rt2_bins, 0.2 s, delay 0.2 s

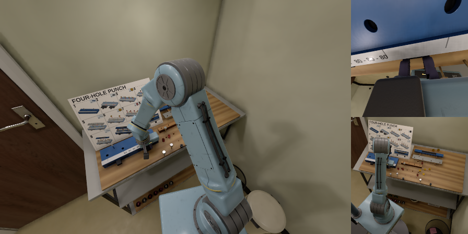R 405 254 32, 0 1 -100, 33 -94 -1, 23. Head -12 45. Camera 19 168 642, 69 -14 -71, -20 -98 0

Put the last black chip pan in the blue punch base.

0 128 129 128 128 129 129 122 128 128
